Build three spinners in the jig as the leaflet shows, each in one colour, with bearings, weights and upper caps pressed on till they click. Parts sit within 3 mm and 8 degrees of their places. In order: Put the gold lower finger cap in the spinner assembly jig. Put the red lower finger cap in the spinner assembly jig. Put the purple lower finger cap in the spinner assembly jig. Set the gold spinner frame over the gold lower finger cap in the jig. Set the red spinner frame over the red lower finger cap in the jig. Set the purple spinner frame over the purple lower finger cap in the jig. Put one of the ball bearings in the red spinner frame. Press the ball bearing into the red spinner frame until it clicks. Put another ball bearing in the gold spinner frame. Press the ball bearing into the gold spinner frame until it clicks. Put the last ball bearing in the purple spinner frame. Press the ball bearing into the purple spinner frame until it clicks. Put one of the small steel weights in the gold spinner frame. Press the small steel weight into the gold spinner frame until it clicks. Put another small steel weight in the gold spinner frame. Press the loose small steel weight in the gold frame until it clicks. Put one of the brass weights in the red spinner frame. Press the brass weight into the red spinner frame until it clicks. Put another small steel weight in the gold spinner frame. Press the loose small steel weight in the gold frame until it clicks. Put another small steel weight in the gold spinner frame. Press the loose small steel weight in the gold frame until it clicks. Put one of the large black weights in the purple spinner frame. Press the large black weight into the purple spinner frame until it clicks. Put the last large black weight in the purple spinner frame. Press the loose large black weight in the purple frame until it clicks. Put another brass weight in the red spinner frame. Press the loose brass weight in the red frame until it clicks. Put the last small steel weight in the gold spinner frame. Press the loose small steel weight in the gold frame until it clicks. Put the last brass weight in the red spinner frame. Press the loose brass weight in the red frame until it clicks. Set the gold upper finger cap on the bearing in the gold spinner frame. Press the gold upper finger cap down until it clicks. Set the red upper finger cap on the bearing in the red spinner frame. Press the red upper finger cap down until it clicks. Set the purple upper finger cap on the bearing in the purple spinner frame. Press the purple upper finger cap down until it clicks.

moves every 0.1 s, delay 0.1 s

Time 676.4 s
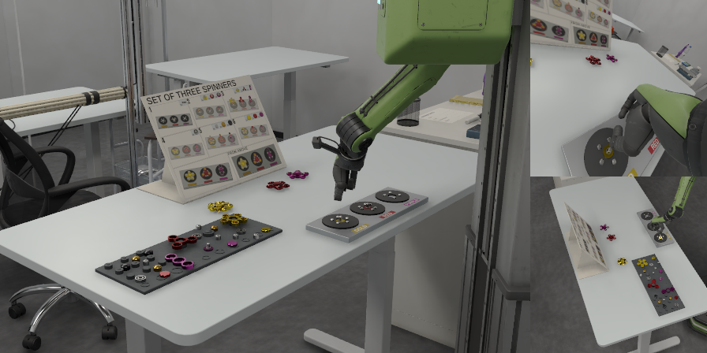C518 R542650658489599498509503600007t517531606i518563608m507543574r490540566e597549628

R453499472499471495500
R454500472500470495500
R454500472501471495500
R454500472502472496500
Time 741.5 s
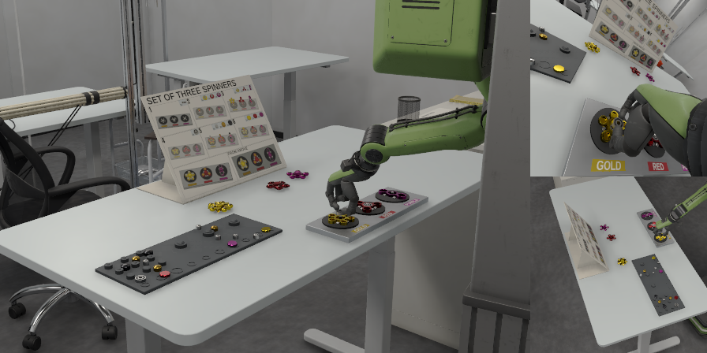C518 R547656651500600501452500588008t517531607i518562608m507545564r490542558e619581596

R500505499
R500506500
R500506500500499500500
R500505500t500502499
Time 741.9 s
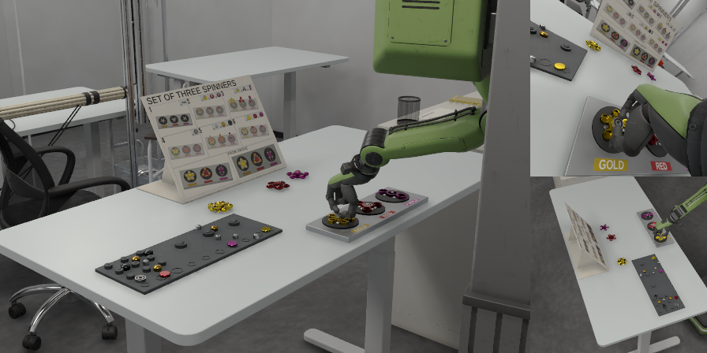C518 R547658651500600500452500587008t518531606i518563608m507545564r490542558e618582595

R500503500t500501500i500499500
Rt500499500i500501500
Rt500498500i500503500
Rt500497500i500504500
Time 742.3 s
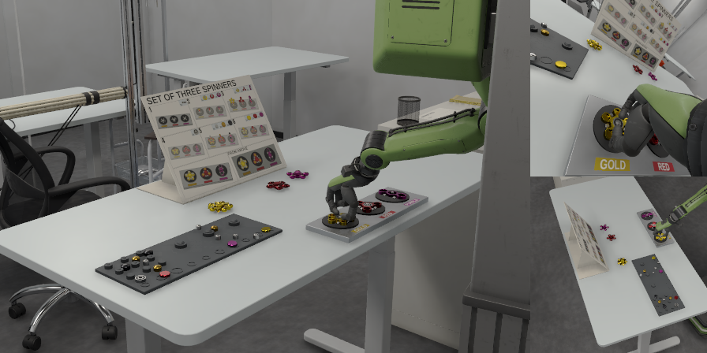C518 R547659651500600500451500587008t518530606i518563608m507545564r490542558e618582595

hold
hold
Ri499501500
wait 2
R500498500
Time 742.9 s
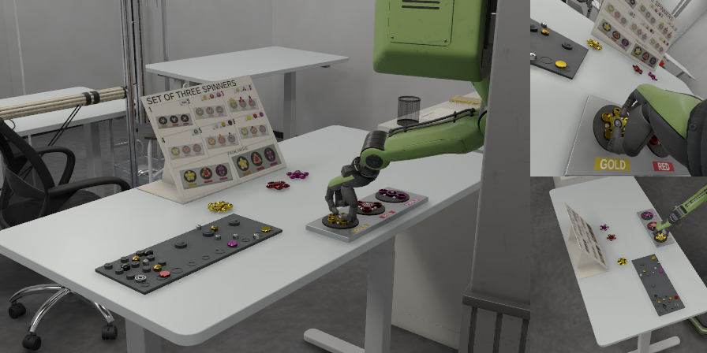C518 R547659651500600500451500587013t518528607i517566608m507545564r490542558e618582595

R499496500t499505500i500496500m499499510r500498508
R499496500i501495500
R500497499i501495500r500499507
R500499499t500502500i500495500
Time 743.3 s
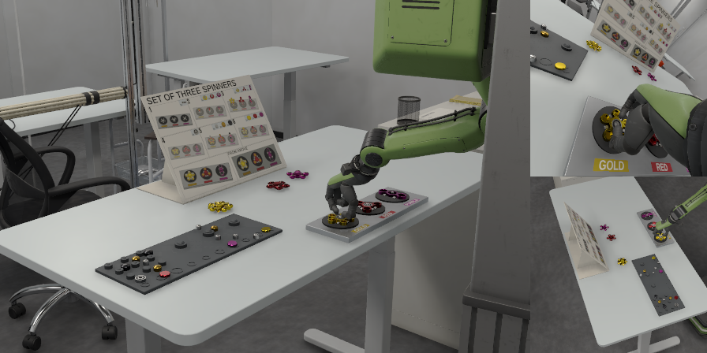C518 R546658651500600500451500587006t517532607i518563608m506543573r490540565e618582595

R500501500i500496500
R500502500t500501500
R500502499i500499499
R500502499t501503498i501495497m500500499r500500499
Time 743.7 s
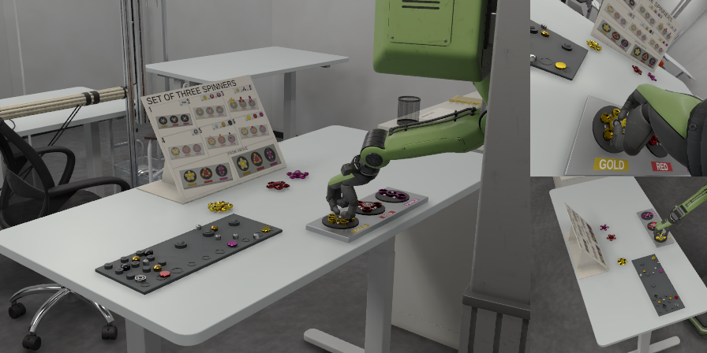C518 R547658651500600500451500587003t517533607i518559608m506543574r490540566e618582595

R500503500t500502500i500499500m500500501r500500501
R502506501499501499500t501503498i501496498m500500499r500500499
R504510501t500500501i500502501m500500501r500500501
R506513500499501498500
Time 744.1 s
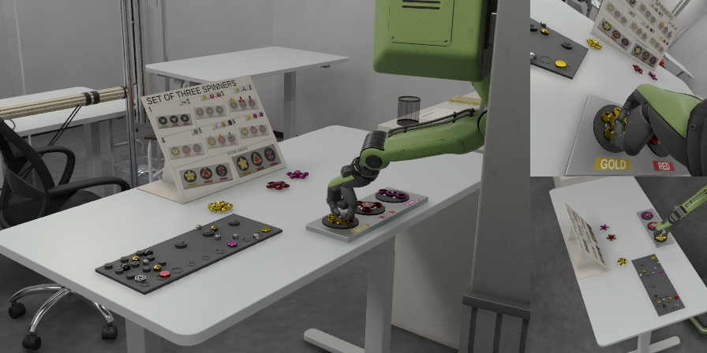C518 R547660651500600500451500587000t518536605i519556606m506543573r490540566e617582595

R508515500i499504503
R509517501498501497500t500499501i499501502r500500499
R509518501t500504500i500496501m500500497r500500497
R509518501t501508497i501492499
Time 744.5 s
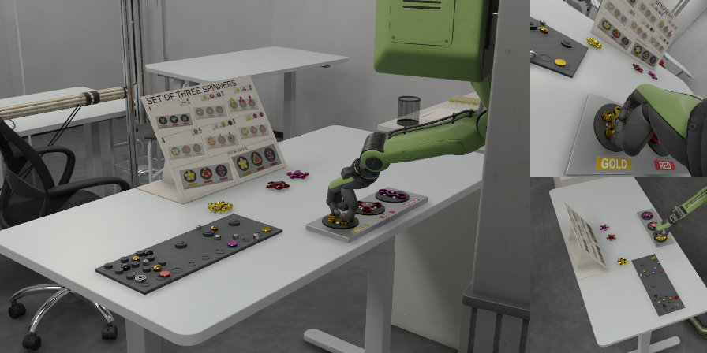C518 R547660651500600500452500587000t518537603i519557603m506543574r490540566e617583595

Rt502514494i502488496m500500497r500500497
Rm500500497r500500497
Rm500500497r500500497
R509517501t501510496i501491497
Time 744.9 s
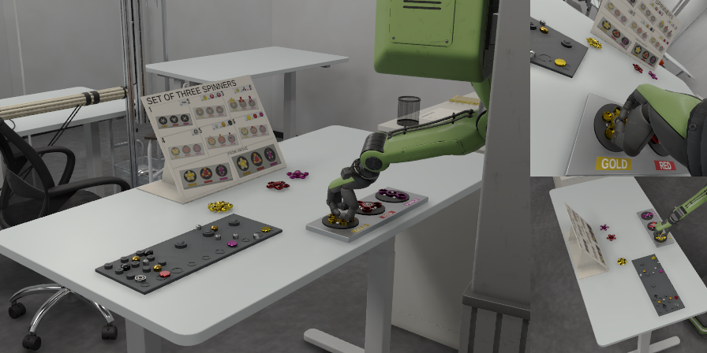C518 R547660651500600500452500587000t518537603i519557603m506543570r490540562e616583595

R507512500498500498500t501503499i501497499m500500501r500500501
R504506500499500499500t500499500i500501500m500500502r500500502
R501500500t500497500i500502500
R499493500500500500500t500500503i499503504m500500504r500500504
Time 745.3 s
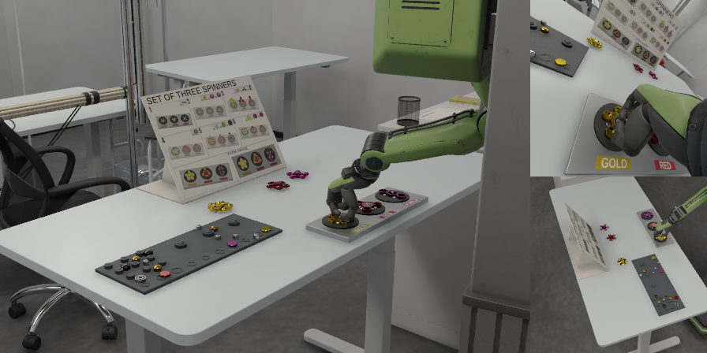C518 R547661651500600500451500587000t518538602i519557603m506543570r490540562e617583595

R498486499501500501500t500504501i499500503m500500502r500500502
R499481499501501500500t501506500i500498501m500501500r500501500
R499476499501502500500t500498502i500499502m500501502r500500501
R499473500501502500500t500504498i501494498m500500501r500500501
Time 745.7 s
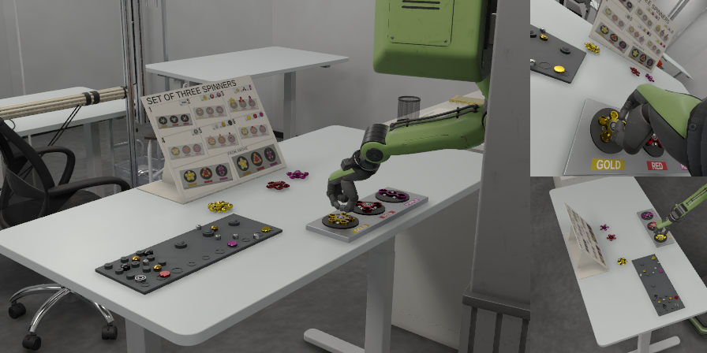C518 R547654651500600501452499588000t518540604i519558606m506544572r490541564e620581596

R500477500t499495502i499501502m500500502r500500502
R500485499501501500500r500500501
R500493499
hold
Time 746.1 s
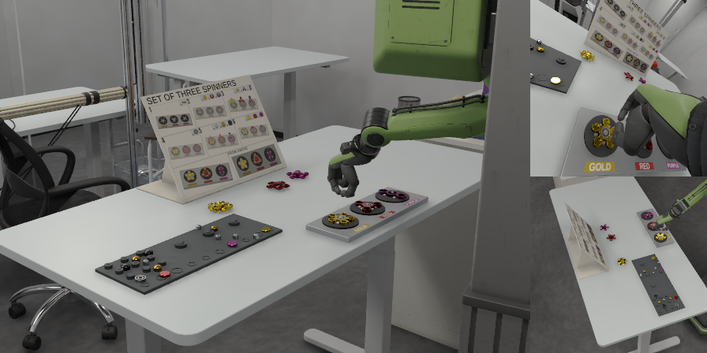C518 R546645651500600502454498589000t517536606i518558608m506544574r490540566e623578599

hold
hold
B500500503
B500500513
B500500529
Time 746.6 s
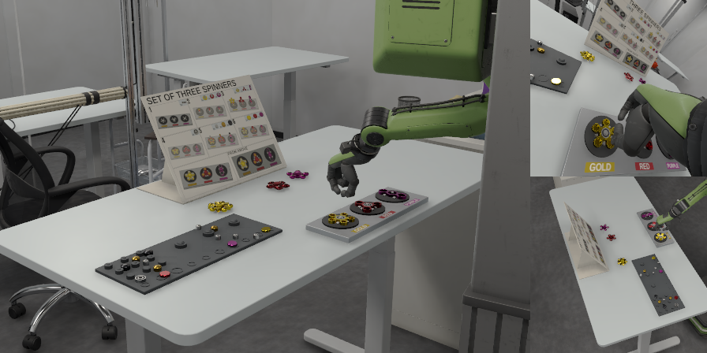C518 R546645651500600502453498588001t517535606i518559608m506544574r490540566e624578599

R498500500 B500500544
B500500555
B500500563
B500500569
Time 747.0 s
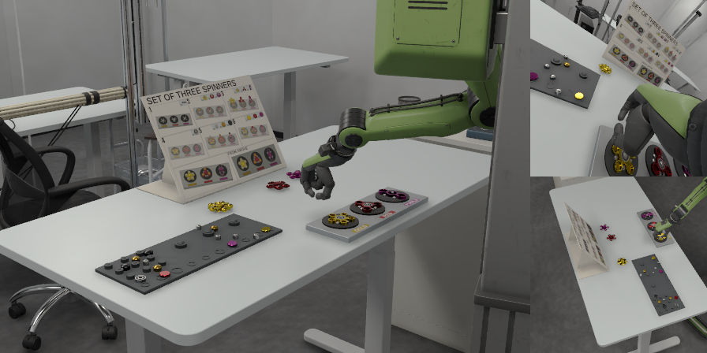C518 R528645645500600502441498581001t517535606i518559608m506544574r490540566e614578604

R500500499 B500500571
B500500571
B500500566
B500500559
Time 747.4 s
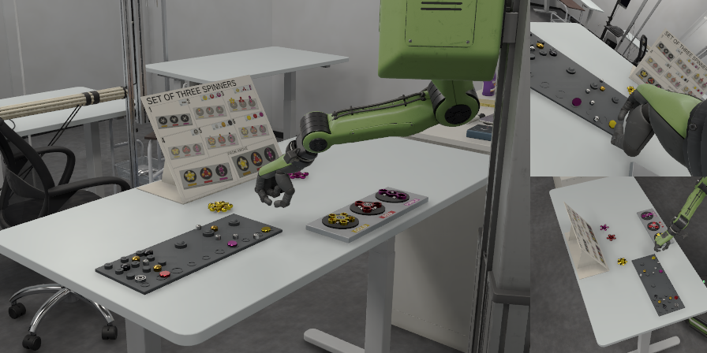C518 R503645632499600502425498567001t517535606i518559608m506544574r490540566e596578610

B500500548
B500500536
B500500521
R501500501
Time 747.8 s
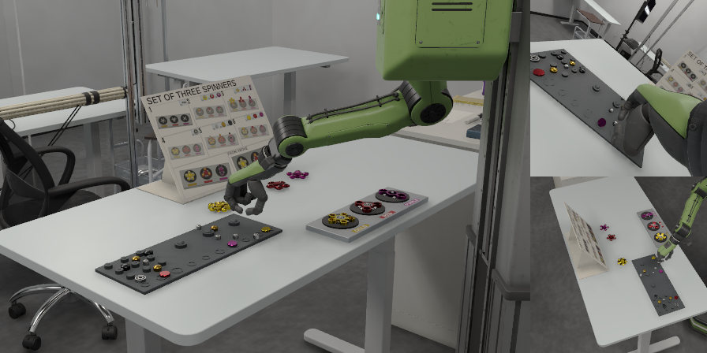C518 R489645621499600502417498556001t517535606i518559608m506544574r490540566e583578612

hold
hold
hold
hold
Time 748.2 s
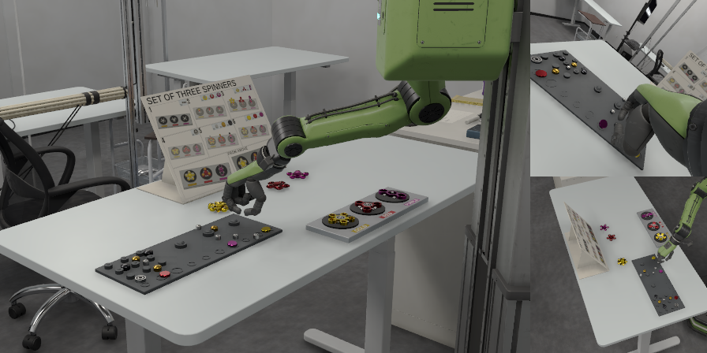C518 R489645621499600502417498556001t517535606i518559608m506544574r490540566e582578612

R498496498t500498501i500502500
R494493495501499500500t500491501i499509500
R486491488501496500500t500491500
R478491480501494500500
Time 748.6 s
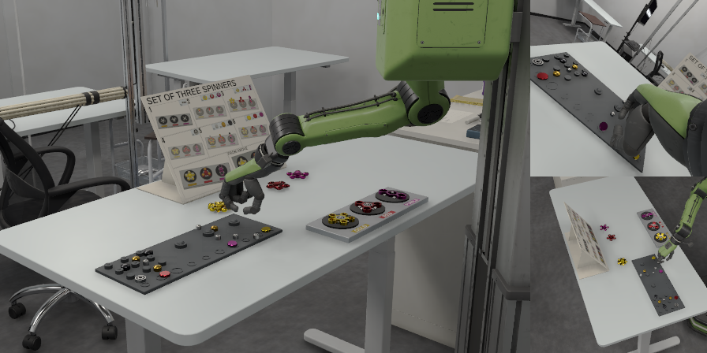C518 R487643620499600503416498555008t517530607i518564608m506544574r490540566e581578612

R470494473501491499500
R465496468501489499500
R463499467501488499500
R462501467501488499500
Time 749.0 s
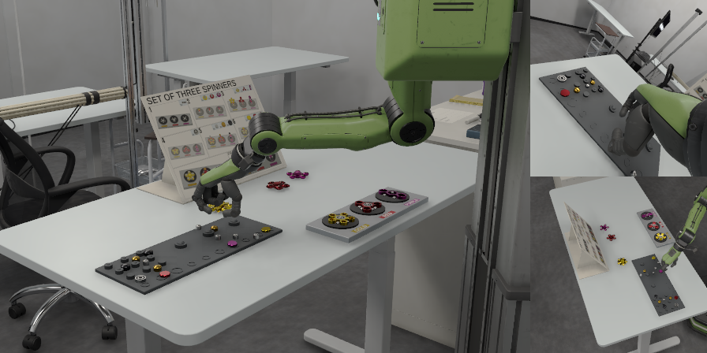C518 R474641608499600504409498542014t517526606i517567608m506544574r490540566e572586602

R463505467501487499500
R463507466501487499500
R463510467501487499500
R464513468501487499500
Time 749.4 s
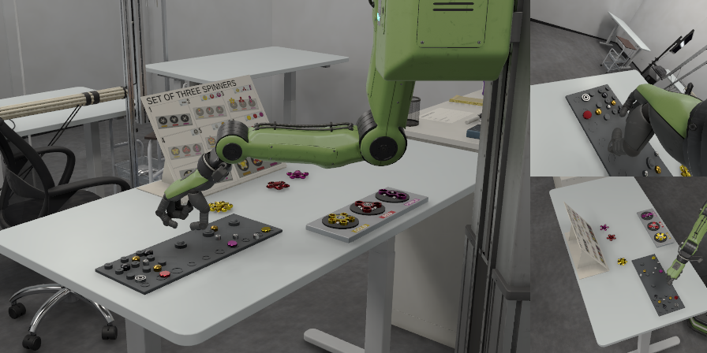C518 R457643594500600506403499524014t517526606i517568608m506544574r490540566e557592588

R466519469501487499500
R469523472501488500500
R477525479501491500500
R486525487501494500500
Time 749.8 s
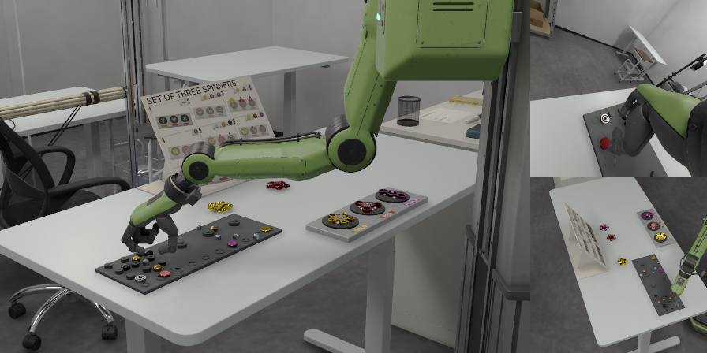C518 R443652581500600508400500506014t517526606i517568608m506544574r490540566e541591576

R494520493
R498513497
R500505499
R501501500500500500500
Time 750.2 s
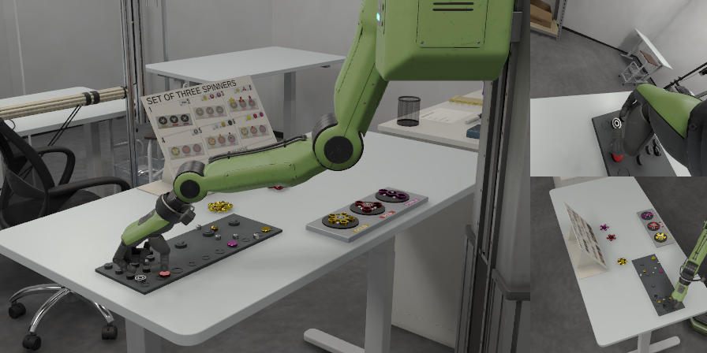C518 R440660579500600509400500502014t517526606i517568608m506544574r490540566e534590574

hold
R500500500
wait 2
R498502500
R495503500
R495504499
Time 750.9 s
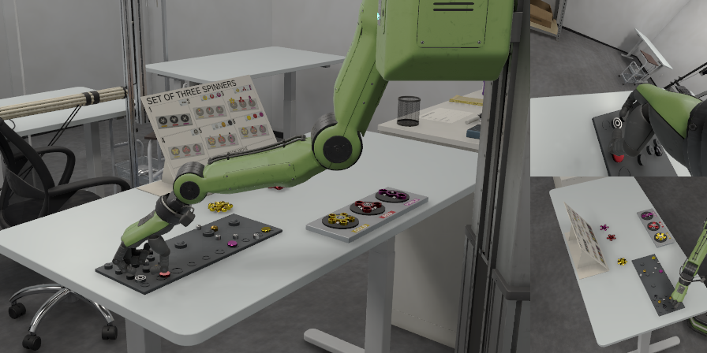C518 R440660579500600509400500502014t517526606i517568608m506544574r490540566e534590574

R496505499
R498506500
R500506500t500504500i500496500
R500505500t500505500i500495500
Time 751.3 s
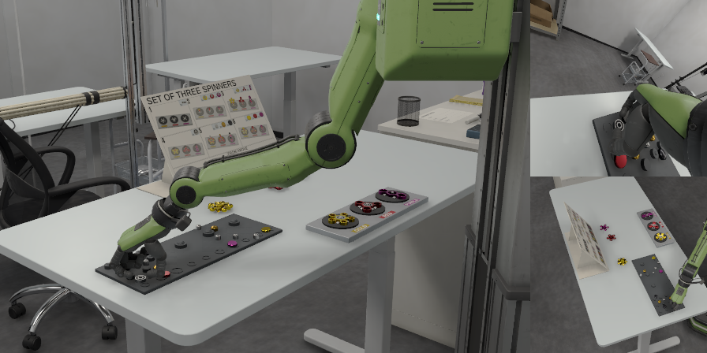C518 R438663579500600508400500502014t517526606i517567608m506544574r490540566e531589573

R499503500i500495500
Ri501495500
hold
Rt500499499i500498498r500500499
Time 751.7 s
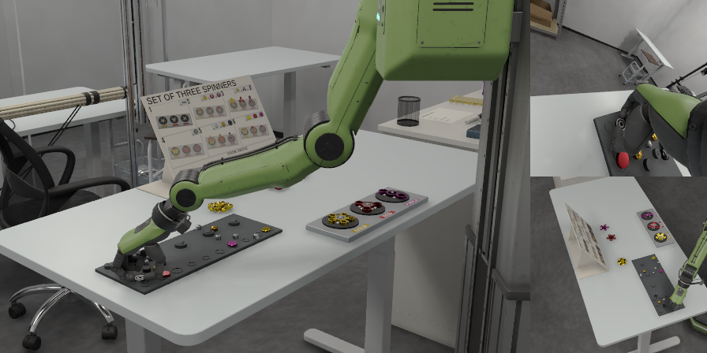C518 R438664579500600508400500502008t517530606i518563609m506544574r490540566e530588573

Rt500501499i500497498m500500497r500500497
hold
Rt501504499i501496499m500500497r500500497
Rm500500497r500500497
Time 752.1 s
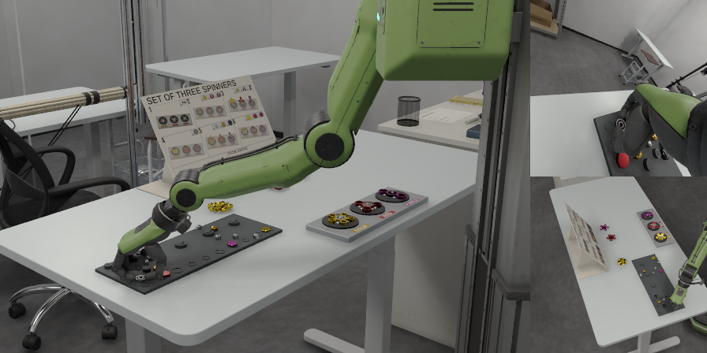C518 R438664579500600508400500502008t517530606i518562608m506544571r490540563e530588573

R500495500m500500497e501495500
R500489500m500500497r500500497e501489500
R500485500e500484500
R501487500t499502498i500496498m500500497r500501498e500486500
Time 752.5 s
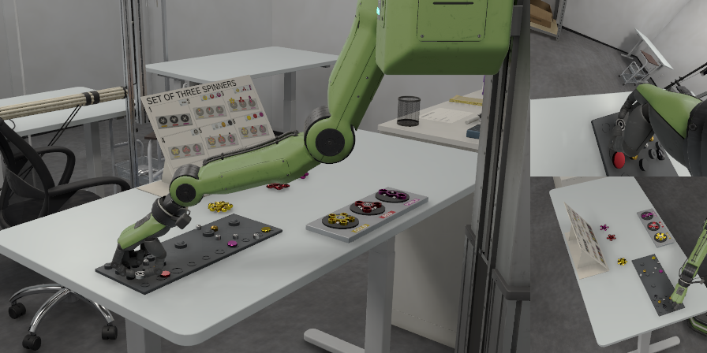C518 R438661579500600508400500502008t518530607i518562608m506544568r490540560e530586573

R500493500t499501499i500497499m500500499e500492500
Rr500501500
Rm500500501r500500501
Rm500500501
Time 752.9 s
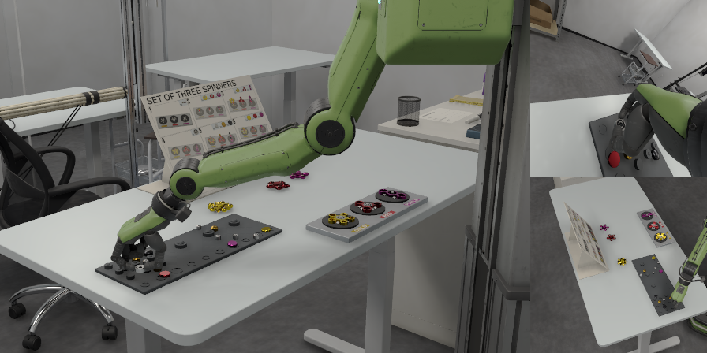C518 R438658579500600508400500502008t518530607i518562609m506544566r490541559e530582573

hold
R501499500
R503496502500501500500
R508493506499503499500
R519490515499506498500
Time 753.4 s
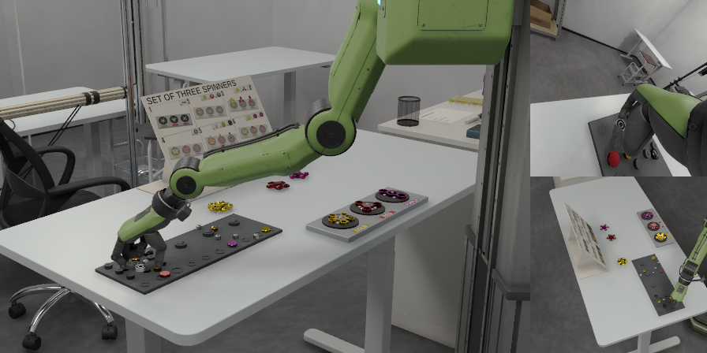C518 R439657579500600508400500502008t518530607i518562609m506544567r490541560e531583574

R530489524498510498500
R539490532498513498500
R545492537499515498500
R547494539499515498500
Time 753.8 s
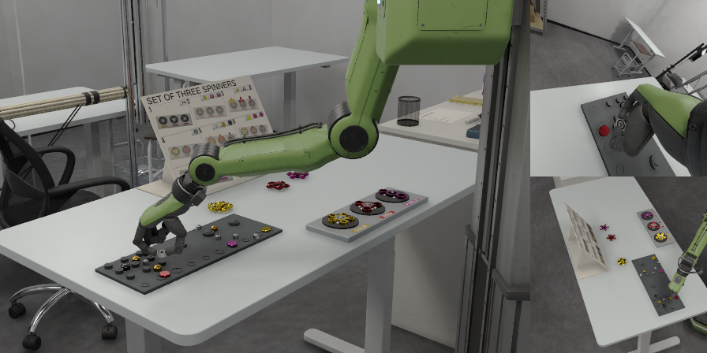C518 R451653589504600506401503516008t518530607i518562609m506544567r490541560e544586580

R547495539500515498500t500502499i501496498
R548495539501514499500
R548496539501513500500t500504498i501494497m500500499r500501499
R548497539501512500500m500501498
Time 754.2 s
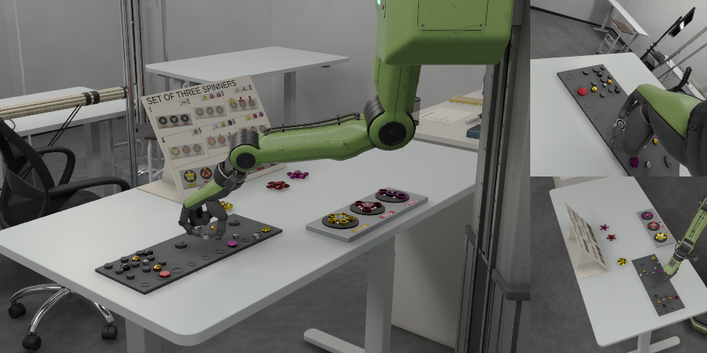C518 R472650605507600504408505538008t518530607i518562609m506544567r490541560e563584593

R548498539501511500500r500501498
R547498540501511500500t500503498i501495498
R547499540501511500500t500502498i501496498r500499500
R547499539500510500500m500499501r500499501
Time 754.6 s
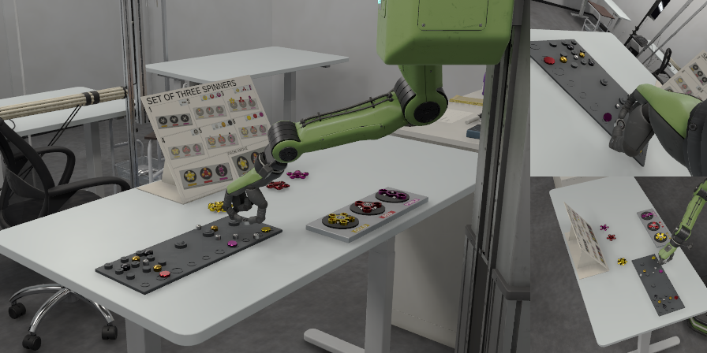C518 R493649622507600504416504553008t518530607i518562608m506545565r490542558e581575608

R547499539500510499500t500502499m500499502r500499502
R548499539500510498500
R548500539500511498500
R547500539499512498500
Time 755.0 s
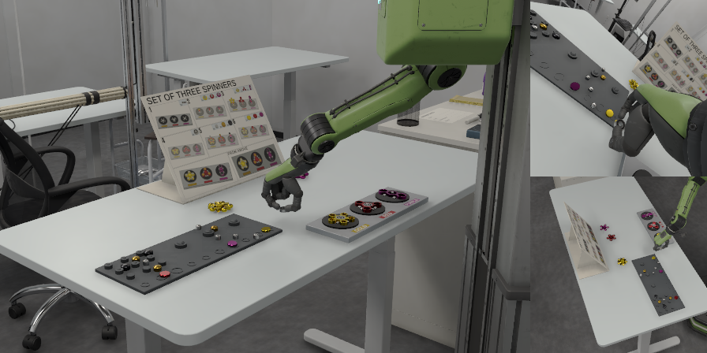C518 R515649639509600503425505566007t518530607i518562608m506544567r490541559e591559623

R547500538499512498500
R547501538500513498500
R547502539500514498500
R547502539500515498500
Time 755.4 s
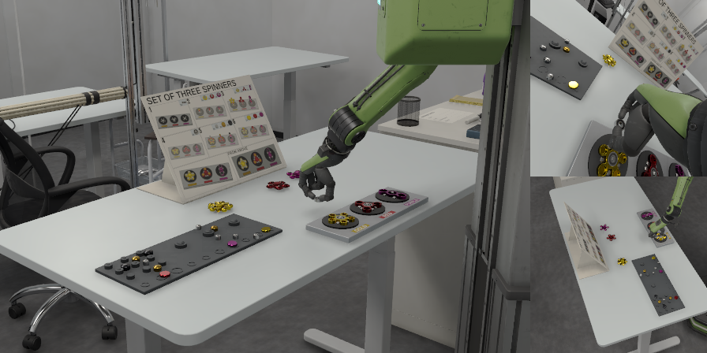C518 R536649656512599500438508578008t518530607i518562608m506544567r490541560e595545633

R547502538501515499500
R548503538501515500500
R548503539501515500500
R548504539502515501500
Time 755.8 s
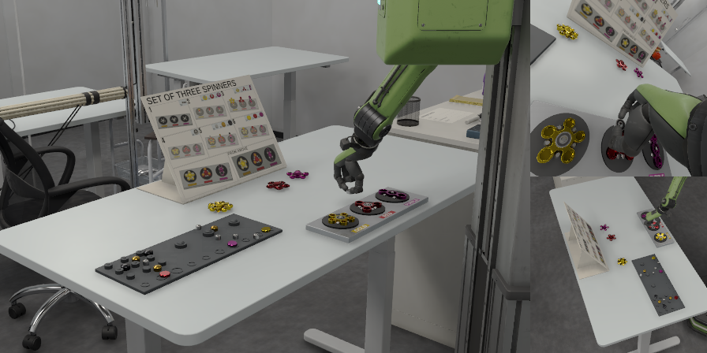C518 R557650673512599497457508590008t518530607i518562608m506544567r490541560e597538636

R547506538503515501500
R542507533504514501500
R534508527504512501500
R522509518503508501500
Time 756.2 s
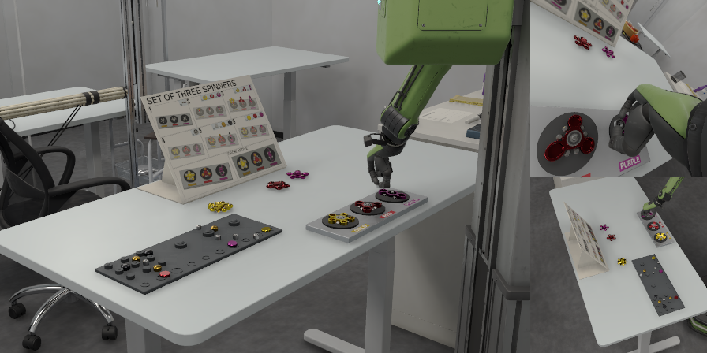C518 R577653689510600499478503598008t518530607i518562608m506544567r490541560e598541633

R511508510502505501500t499503498
Ri500495498
R500501501501501499500t499502498i500496498
hold
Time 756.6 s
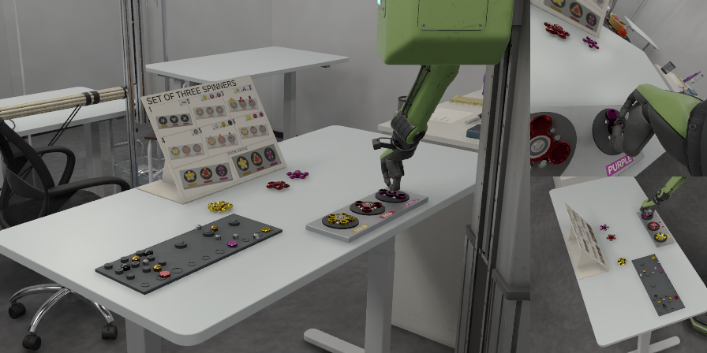C518 R584656694508600501487500599007t518530607i518562608m506544567r490541560e597548630

R499500500
Rm500500501
hold
hold
R500500499
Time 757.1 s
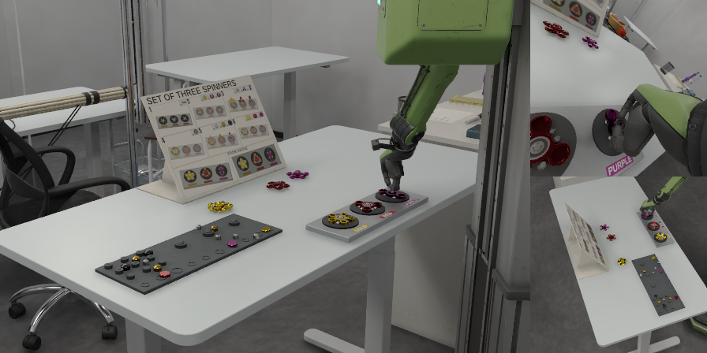C518 R584656694509600502487500599007t518531607i518562609m506544568r490541560e597548630

R500501499
R500502499
R500502499
R500504499
R500505500
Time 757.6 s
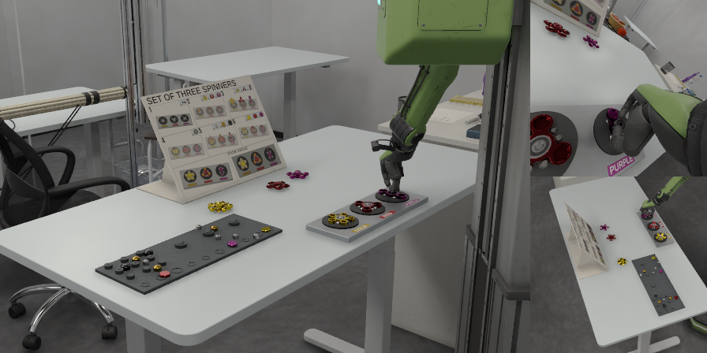C518 R584657694509600501487500599007t518531607i518562609m506544568r490541560e596549629

R500505500
R500505500t500502499i501496499
Rt500501500i500499500
Rt500499500i500501500
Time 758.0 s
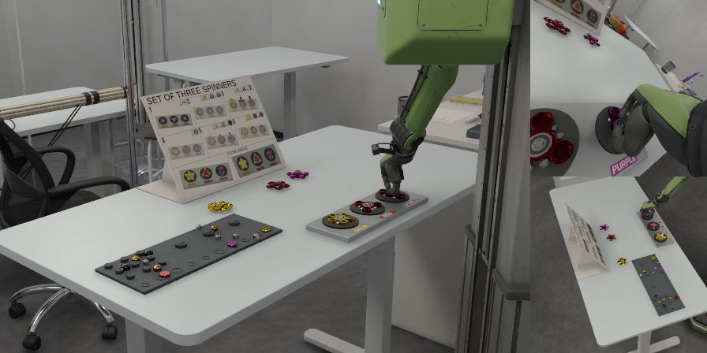C518 R584659694509600502487500599007t517531606i518562609m506544568r490541560e595552628

Rt500498500i500503500
Rt500496500i500504500
Rt500498500
hold
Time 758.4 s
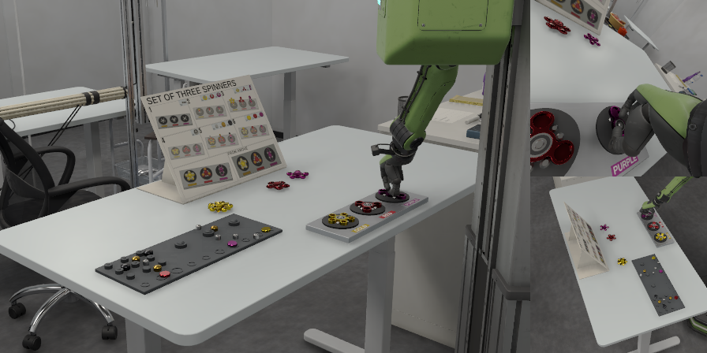C518 R584659694509600502487500599010t517528607i518564608m506544568r490541560e595552628

Ri499502501
hold
hold
R500499500
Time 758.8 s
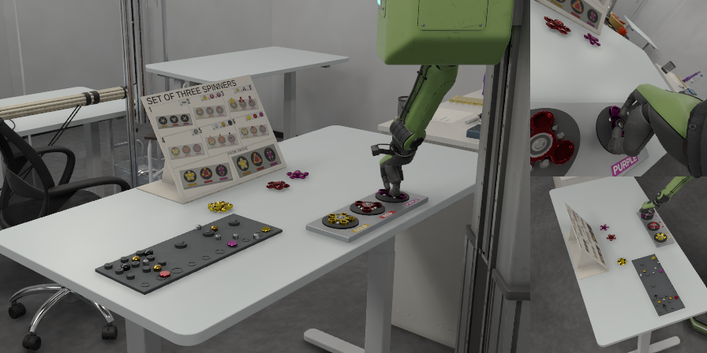C518 R584659694509600502487500599012t518528607i517566608m506544568r490541560e595552628

R500497500t500504500i500496500m500500506r500499506
R502497500500502502500t500505500i501494499
R503497500499503503500i501494499
R503499500499503503500t500503500i501495500r500500502
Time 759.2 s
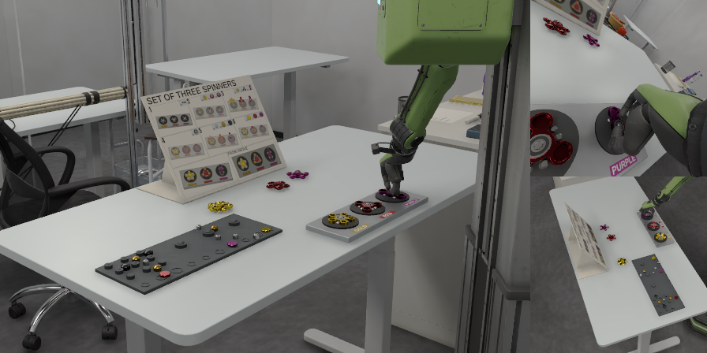C518 R584658694508600501488500599008t518530607i518563608m506543573r490540564e595551628

R502500500500503502500i500497500
R502501500500502502500
R501502500t500501500
R501502500500501501500t500502498i501495498m500500499r500500499
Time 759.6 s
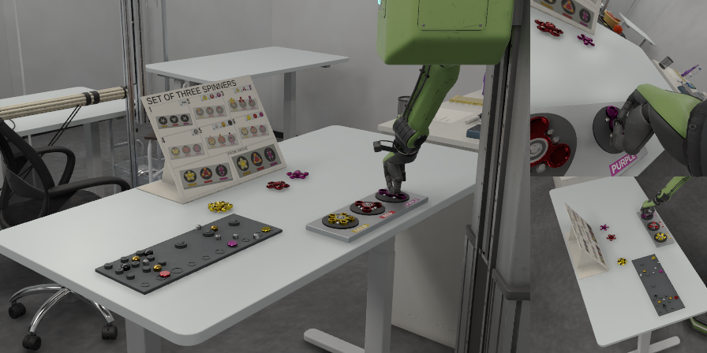C518 R585658694504600500492500600003t518533607i518559608m506544574r490540566e596551628

R500503500t500502500i500500499m500500501r499500500
R499505501t501503498i501496498m500500499r500500499
R498508501500499500500t500500501i500502501m500500501r500500501
R498509501i499503502
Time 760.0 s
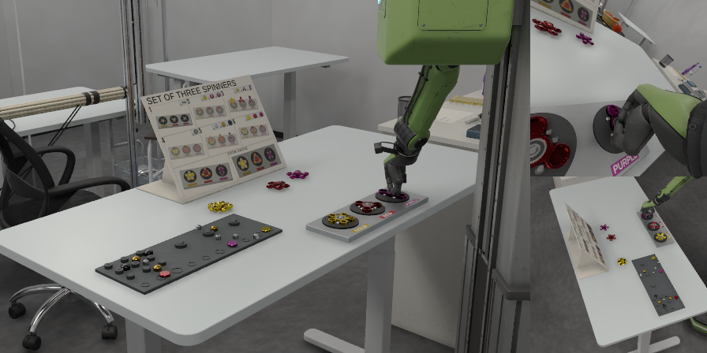C518 R585659694503600500493500600000t518536605i519556606m506543574r490540566e594553627

R497511500500499501500i499505503
R497512500i498505504
R497513500t500499503i498506505
Rt500498504i498507506
